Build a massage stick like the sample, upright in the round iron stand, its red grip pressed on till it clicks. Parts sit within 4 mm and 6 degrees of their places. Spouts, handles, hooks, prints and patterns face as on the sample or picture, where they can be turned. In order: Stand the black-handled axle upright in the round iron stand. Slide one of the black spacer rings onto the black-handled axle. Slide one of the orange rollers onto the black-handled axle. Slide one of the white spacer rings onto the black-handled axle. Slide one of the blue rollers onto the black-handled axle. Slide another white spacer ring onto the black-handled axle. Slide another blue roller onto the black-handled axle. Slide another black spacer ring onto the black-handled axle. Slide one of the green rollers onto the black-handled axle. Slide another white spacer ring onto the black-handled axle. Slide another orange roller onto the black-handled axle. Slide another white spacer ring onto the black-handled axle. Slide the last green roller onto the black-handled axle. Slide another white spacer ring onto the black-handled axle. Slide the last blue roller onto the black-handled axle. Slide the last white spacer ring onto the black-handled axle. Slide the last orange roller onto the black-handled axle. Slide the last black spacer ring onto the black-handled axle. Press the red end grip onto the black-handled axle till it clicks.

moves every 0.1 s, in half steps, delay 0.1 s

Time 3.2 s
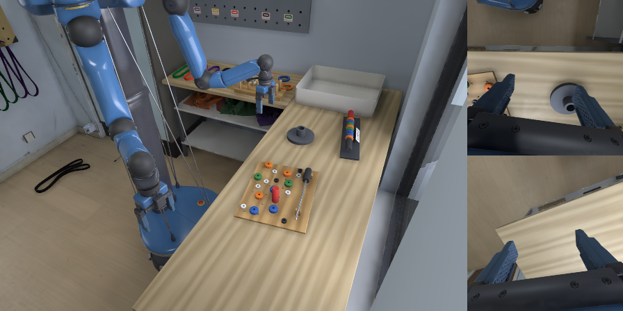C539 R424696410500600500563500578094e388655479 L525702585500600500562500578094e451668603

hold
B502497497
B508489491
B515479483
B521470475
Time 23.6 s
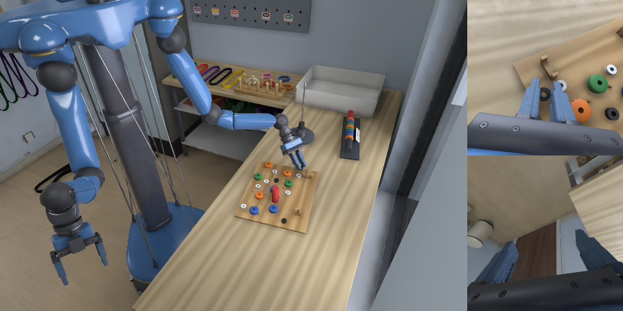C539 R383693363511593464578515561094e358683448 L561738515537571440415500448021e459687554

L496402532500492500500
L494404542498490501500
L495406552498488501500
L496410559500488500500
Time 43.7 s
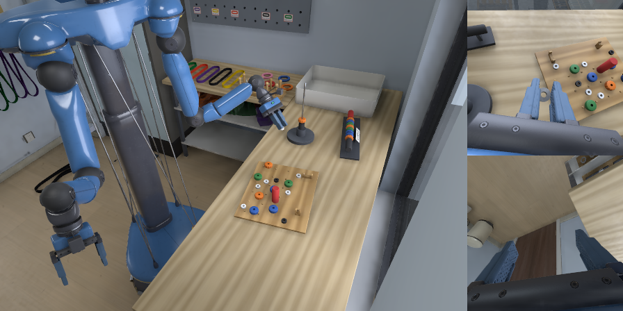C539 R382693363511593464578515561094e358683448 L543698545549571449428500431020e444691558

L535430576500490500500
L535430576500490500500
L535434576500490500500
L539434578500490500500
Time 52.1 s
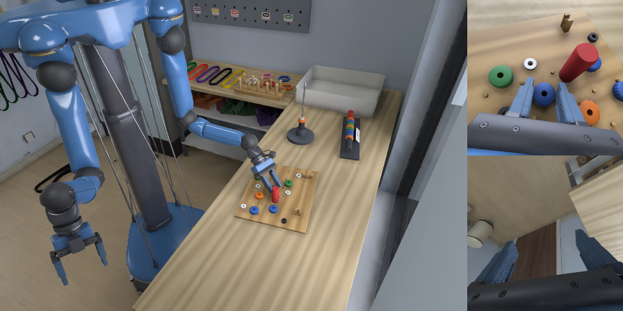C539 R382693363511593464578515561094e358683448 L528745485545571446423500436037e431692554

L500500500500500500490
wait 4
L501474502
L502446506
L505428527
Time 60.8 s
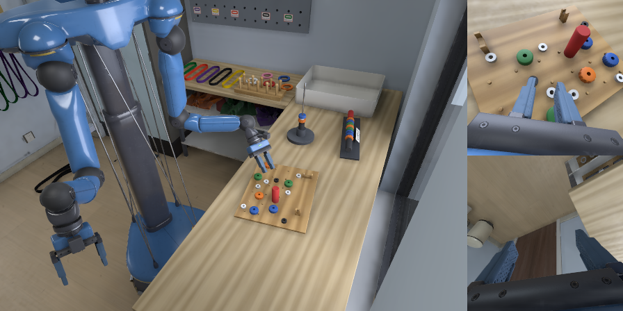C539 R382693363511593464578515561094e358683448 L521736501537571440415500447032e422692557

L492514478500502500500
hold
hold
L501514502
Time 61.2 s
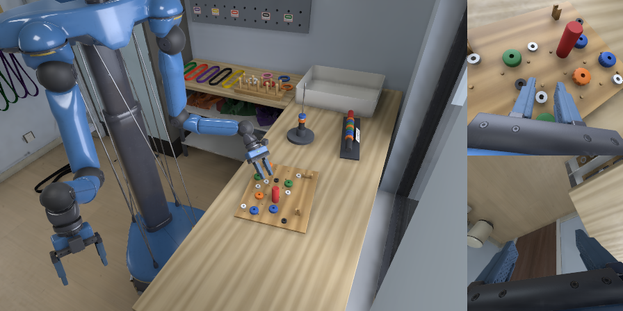C539 R382693363511593464578515561094e358683448 L520738498537571440415500448032e422692557

L503528500
L500530500
L500526500
L500518500
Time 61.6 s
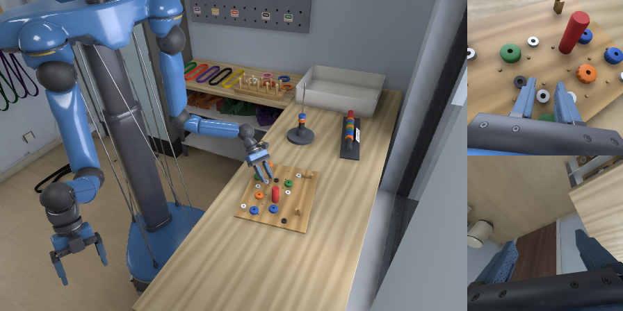C539 R382693363511593464578515561094e358683448 L520743498537571440415500448032e423692557

L500510500
hold
hold
L500500500500500500468
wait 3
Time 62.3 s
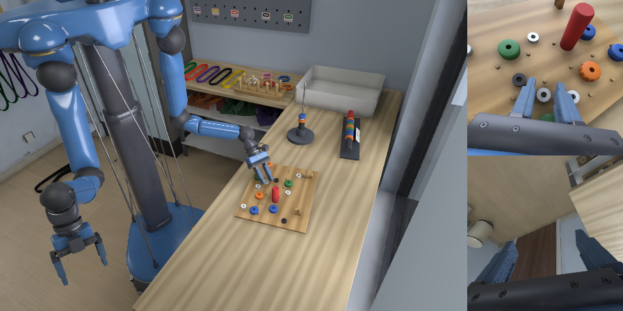C539 R382693363511593464578515561094e358683448 L520746498537571440414500448032e423692557

hold
hold
hold
hold
L500472503
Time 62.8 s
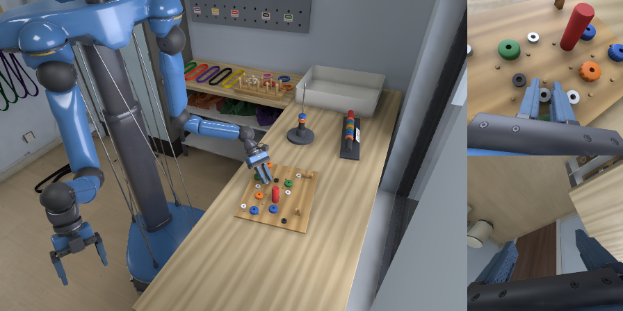C539 R382693363511593464578515561094e358683448 L520746498537571440414500448021e423692557

L502444509
L510424526500496500500
L518414545500494500500
L526414560500492500500
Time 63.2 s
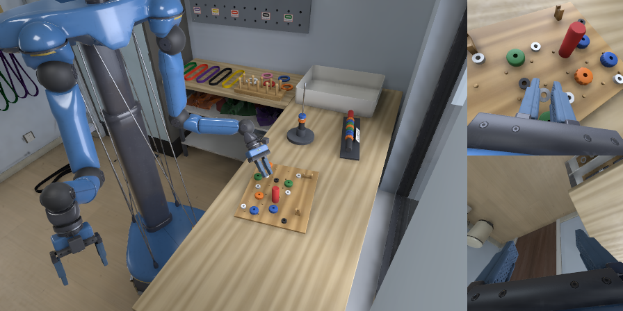C539 R382693363511593464578515561094e358683448 L522733502538571440416500446021e422692557

L532420567500492500500
L534424572500492500500
L535426576500490500500
L536430577500488500500
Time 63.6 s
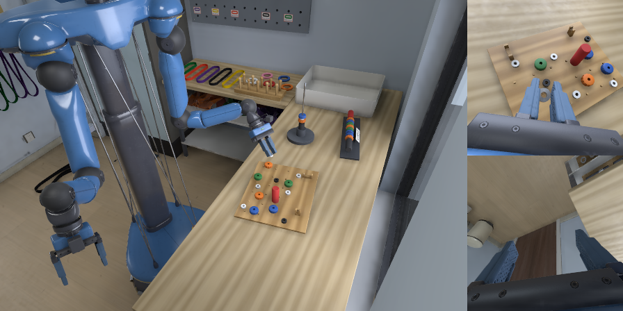C539 R382693363511593464578515561094e358683448 L528715517542571443419500441021e427692555

L537430579500488500500
L537432582500488500500
L540434582501490502500
L540436582501490502500
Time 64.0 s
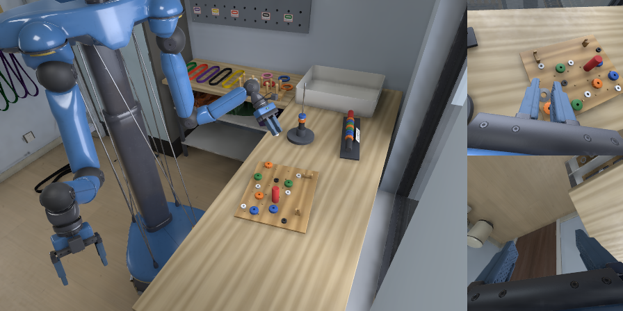C539 R382693363511593464578515561094e358683448 L535701533546570446424500435021e435692555

L541438583500488500500
L541440583500488500500
L541440583502488499500
L544440584502488499500
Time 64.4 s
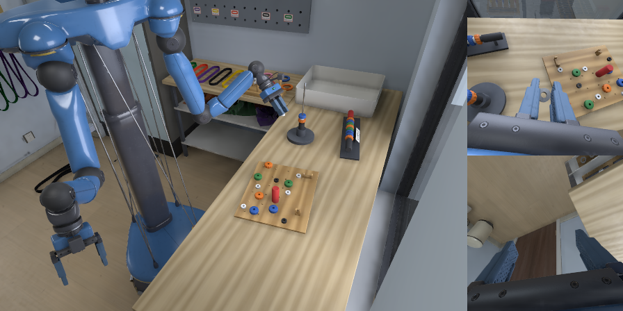C539 R383693363511593464578515561094e358683448 L544688551550571450430499429021e451690561

L546442582500490500500
L547446584500490500500
L550448584500490500500
L551452583500492500500
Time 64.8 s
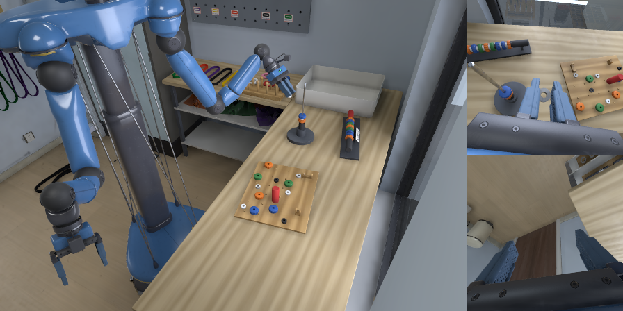C539 R382693363511593464578515561094e358683448 L554675570554571454436500423021e466683571

L552458577500492500500
L547472560502494499500
L537484539
L519494518
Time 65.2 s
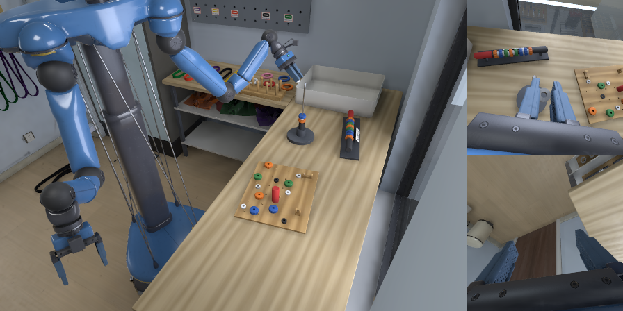C539 R383693363511593464578515561094e358683448 L566666586556571457440499420021e478674581

hold
hold
hold
hold
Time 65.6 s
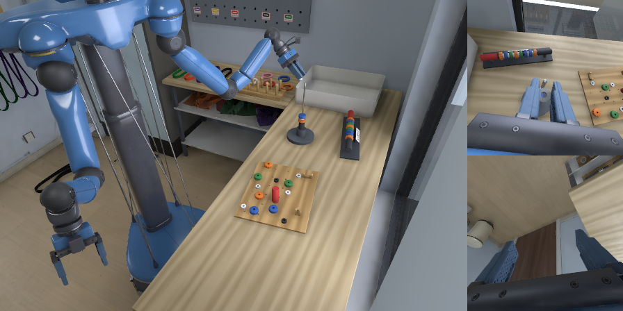C539 R382693363511593464578515561094e358683448 L568665588557571458440500420021e479672582

hold
L515502490
L525502480
L525504480
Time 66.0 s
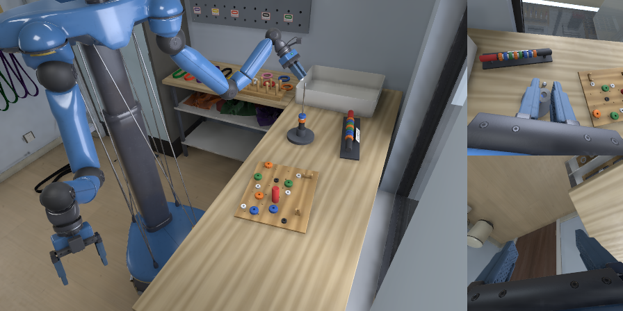C539 R382693363511593464578515561094e358683448 L571666586557571458440500420021e481672581

L521506484
L513506491
L504508499
L498512501
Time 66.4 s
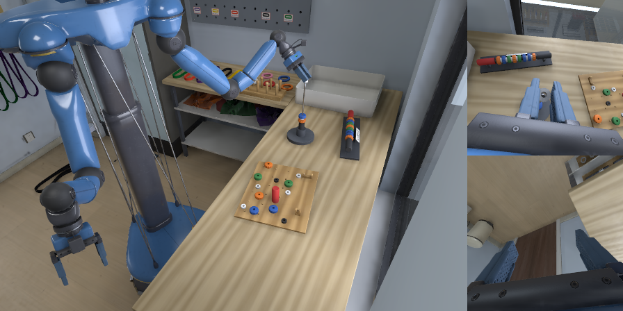C539 R383693363511593464578515561094e358683448 L574667584557571458440500420021e482671580

L498518501
L500534500
L500552500
L499576498
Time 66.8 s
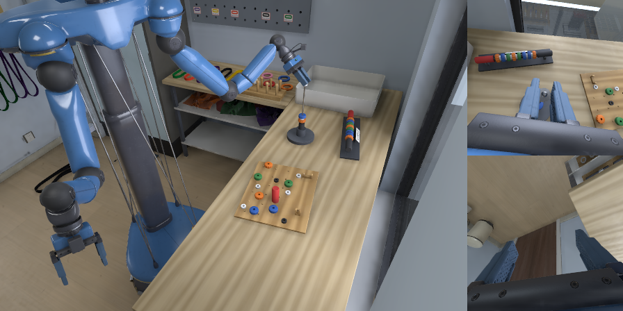C539 R382693363511593464578515561094e358683448 L574673584557571458440500420021e480673579

L500592500
L500602500
L498604501
L498598501
